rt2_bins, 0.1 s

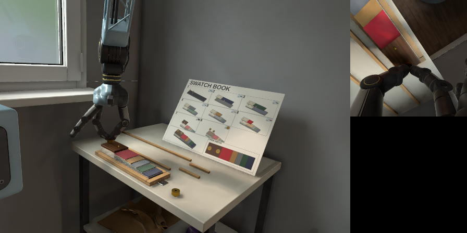R 646 264 878, 0 1 -100, -67 74 1, 0, tips 0 -11 175, 30 115 165, 0 12 178, -30 115 165. Camera 70 -338 1158, 83 50 -24, 53 -84 9

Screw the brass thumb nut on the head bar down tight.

0 129 128 128 126 129 89 255 128 128 128 128 126 129 128 128 128 128 126 129
